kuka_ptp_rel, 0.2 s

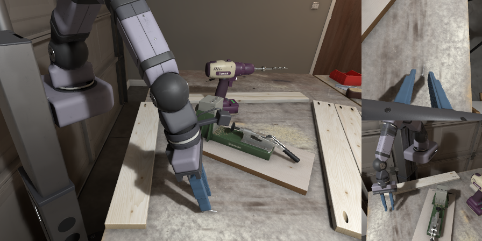R joints 90 38 101 24 29 122, 115 -505 38, 20 -25 -95, -78 -62 0, 30. Torso joints 836. Camera -205 -724 461, 63 60 -49, 71 -71 3

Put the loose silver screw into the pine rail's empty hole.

PTP_REL {A1 0.03, A2 0.74, A3 -0.43, A4 0.28, A5 -0.25, A6 -0.32}
